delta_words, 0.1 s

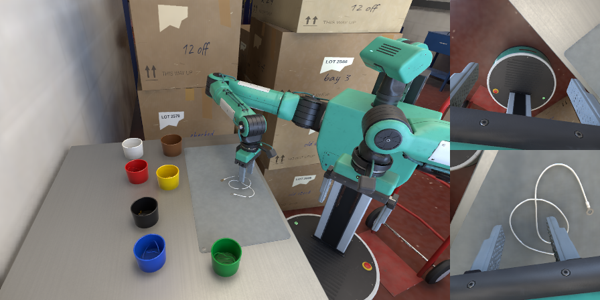R 105 605 737, -2 100 -1, -56 -1 -83, 52. L 297 419 398, 0 100 0, -75 0 66, 110. Camera 641, 2 56 83, 100 -4 0

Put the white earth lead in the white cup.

R right 1 down 15 cw 2 tipright 1 L away 1 tipaway 0
